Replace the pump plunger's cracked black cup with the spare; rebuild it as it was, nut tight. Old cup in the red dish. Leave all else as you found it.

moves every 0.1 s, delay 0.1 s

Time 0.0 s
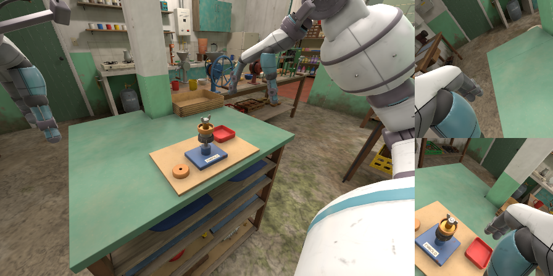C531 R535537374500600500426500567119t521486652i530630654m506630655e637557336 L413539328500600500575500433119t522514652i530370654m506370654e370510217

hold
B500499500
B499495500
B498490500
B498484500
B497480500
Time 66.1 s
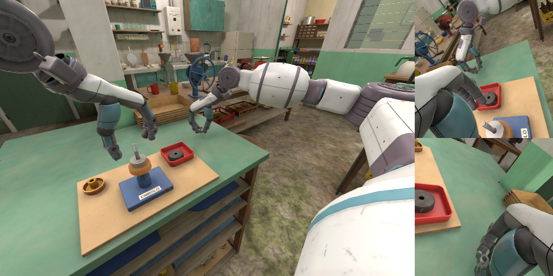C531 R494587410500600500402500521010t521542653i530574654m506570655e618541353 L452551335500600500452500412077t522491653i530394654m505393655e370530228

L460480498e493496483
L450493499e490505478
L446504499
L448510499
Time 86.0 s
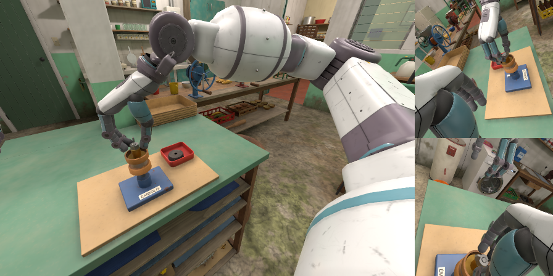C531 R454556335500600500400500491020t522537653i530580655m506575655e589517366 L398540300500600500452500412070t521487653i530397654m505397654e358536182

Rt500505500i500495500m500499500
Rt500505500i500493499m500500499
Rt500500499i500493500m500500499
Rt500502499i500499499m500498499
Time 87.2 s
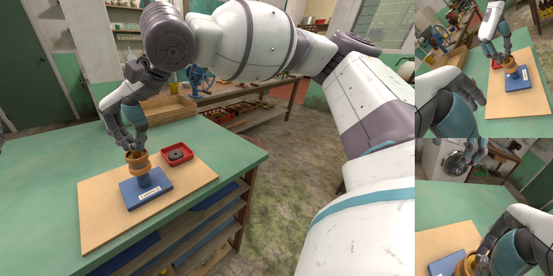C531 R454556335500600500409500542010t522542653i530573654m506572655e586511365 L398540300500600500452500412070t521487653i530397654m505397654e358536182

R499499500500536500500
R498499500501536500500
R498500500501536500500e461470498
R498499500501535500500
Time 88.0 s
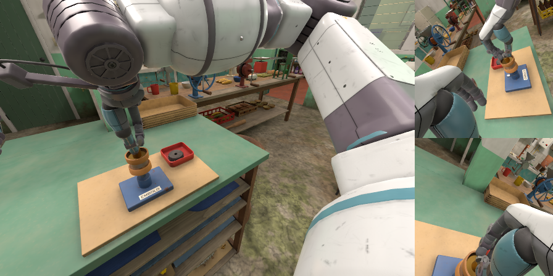C531 R454556335500600500476499597010t518542653i531570654m506575655e561493364 L398540300500600500453500412070t521487653i530397654m505397654e359536182

hold
Rt508530488
Rt506523492i499489496m500490496
Rt502508498i500496499m500496499
Rt500499500i501500500m500501500
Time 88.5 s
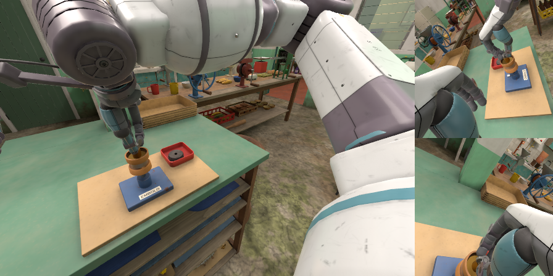C531 R454556335500600501477499597012t518541653i530571654m506575655e560493364 L398540300500600500453500412070t521487653i530397654m505397654e358536182

Ri500501500
Rt500500499
Rt500500499i499501500m500501500
Rt500498500i500503500m500503500
Rt502494500i500508500m500507499
Rt503491500i500514500m500509499
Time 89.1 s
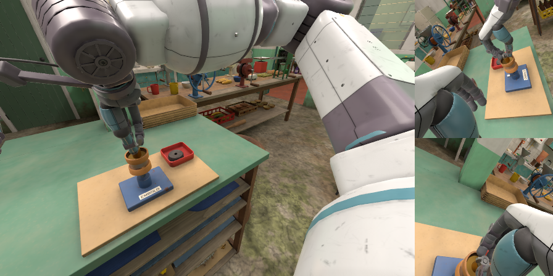C531 R454556335500600500477500597018t518538653i530574654m506578655e560493364 L398540300500600500453500412070t521487653i530397654m505397654e358536182

Rt503490500i500514500m500510499
Rt502490500i500512500m500510500
Rt501492500i500508500m499508500
hold
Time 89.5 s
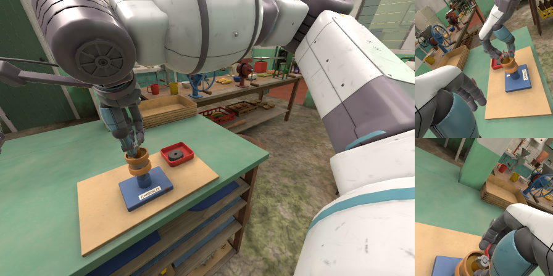C531 R454556335500600500477500597043t521527653i530590654m506590654e560493364 L398540300500600500453500412070t521487653i530397654m505397654e358536182

hold
R500498500
R500488500
R500476502
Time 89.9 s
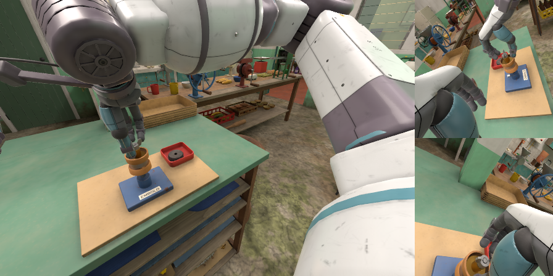C531 R454555335500600500477500597050t521523653i530593654m505593654e560492364 L398540300500600500453500412070t521487653i530397654m505397654e358536182

R503465509
R508463518500499500500e520498496
R513473530500494500500e533513501
R517487541500489500500e543526504
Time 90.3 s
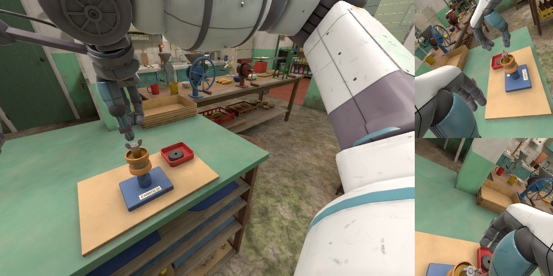C531 R456541341500600500475500597050t521523653i530593654m505593654e569492363 L398540300500600500453500412070t521487653i530397654m505397654e358536182

R520495549500487500500e548534504
R521497552500488500500e546535502
R522497551501488500500e543533499
R521496550501488501500e538531497
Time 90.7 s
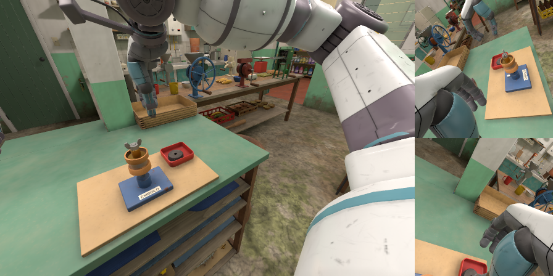C531 R464539360501600500458501591050t521523653i530593654m505593654e588505363 L398540300500600500452500412070t521487653i530397654m505397654e358536181

R520496549500489501500e532530497
R519498546500490500500
R515498536501492500500
R510498524501495500500
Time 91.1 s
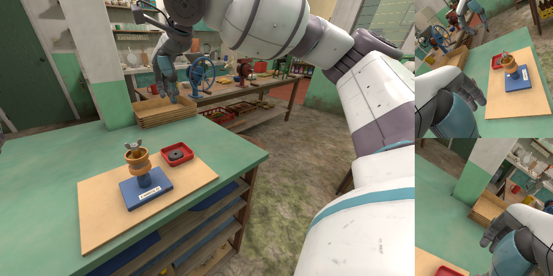C531 R473538380500600500444500583050t521523653i530593654m505593654e599516361 L398540300500600500453500412070t521487653i530397654m505397654e358536182

R504499511
hold
hold
hold
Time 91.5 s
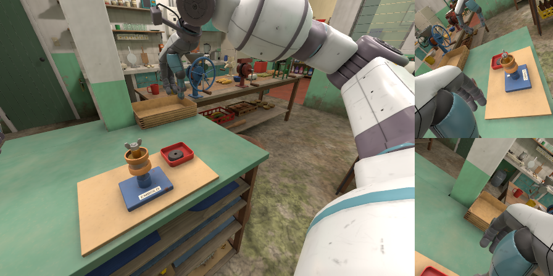C531 R475537385500600500442500581050t521523653i530593654m505593654e600517361 L398540300500600500453500412070t521487653i530397654m505397654e358536182

hold
hold
hold
hold
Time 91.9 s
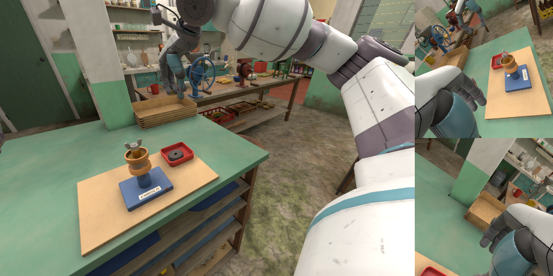C531 R475537385500600501442500581050t521523653i530593654m505593654e600517361 L398540300500600500453500412070t521487653i530397654m505397654e358536182

hold
hold
hold
hold
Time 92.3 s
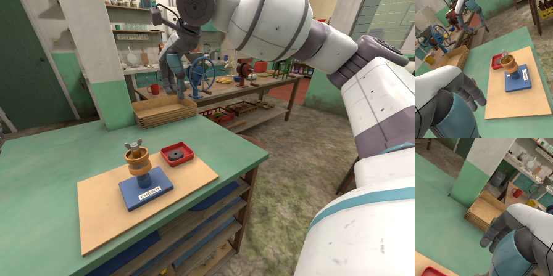C531 R475537385500600501442500581050t521523653i530593654m505593654e600517361 L398540300500600500452500412070t521487653i530397654m505397654e358536182

done
